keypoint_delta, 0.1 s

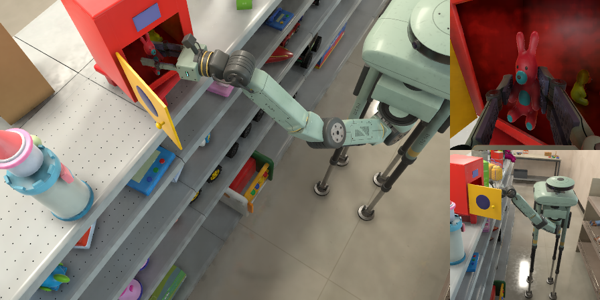R -250 699 676, -95 6 31, 31 3 95, 37. Camera 1102, -7 88 48, 100 8 0

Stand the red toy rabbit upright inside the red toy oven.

R484508511512499535489497466
